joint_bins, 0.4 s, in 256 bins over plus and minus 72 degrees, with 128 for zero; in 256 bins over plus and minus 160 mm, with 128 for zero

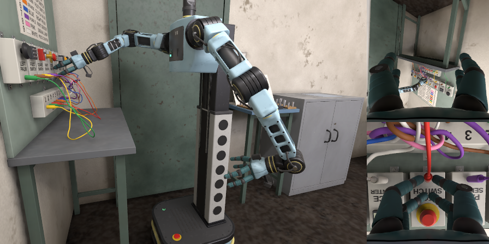R joints 107 50 -122 109 23 -51 7, 647 -217 1088, 90 -1 -45, 2 100 0, 13, tips 19 -14 129, 19 15 129, -19 8 127, -19 -8 127. L joints -13 50 -118 43 67 98 -97, 3 365 724, 64 -67 -39, 68 72 -12, 112, tips 19 66 131, 19 -66 131, -19 -66 131, -19 66 131. Torso joints 761. Base. Camera 467 991 1101, -36 -90 -24, -93 37 2

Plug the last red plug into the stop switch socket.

127 128 128 128 126 127 130 29 128 128 128 128 128 128 128 128 128 128 128 128 128 128 128 128 128 128 128 255 128 128 128 128 128 128 128 128 128 128 128 128 128 128 128 128
